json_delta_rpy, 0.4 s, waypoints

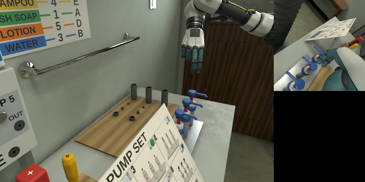R 381 -394 281, 0 0 -100, 1 100 0, 70, tips 15 4 125, 23 89 125, 7 89 125, -10 40 66, -22 39 59. Base. Camera 423 332 515, 23 -87 -43, -97 -24 -3

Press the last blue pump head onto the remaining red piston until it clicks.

{"arm": {"position": {"x": 0.0, "y": 0.0, "z": 6.0}, "rotation": {"roll": 0.1, "pitch": 0.1, "yaw": 0.0}, "thumb": {"thumb_x": 0.1, "thumb_y": 0.1, "thumb_z": 0.0}, "index": {"index_x": 0.0, "index_y": 0.8, "index_z": -0.1}, "middle": {"middle_x": -0.1, "middle_y": 0.7, "middle_z": -0.1}, "ring": {"ring_x": 0.0, "ring_y": 0.0, "ring_z": 0.1}, "little": {"little_x": 0.2, "little_y": 0.0, "little_z": 0.0}}, "base": {"forward": 0.1, "left": 0.2, "turn_left": -0.1}}
